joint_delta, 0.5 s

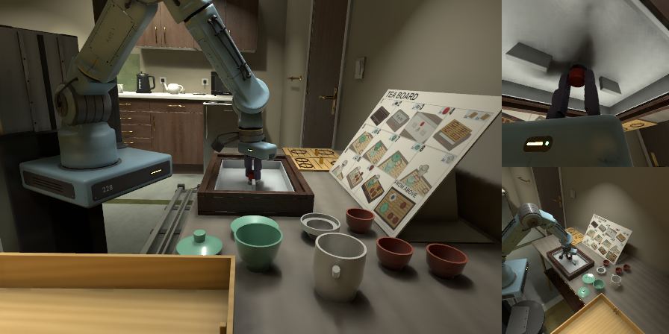R joints 8 42 32 112 -46 39 -31, 521 129 862, 2 3 -100, -93 36 -1, 22. Torso joints 508. Base. Camera 855 -548 1098, -42 86 -28, 89 45 3

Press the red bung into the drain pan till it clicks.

R496512492500496487508478 B500500500
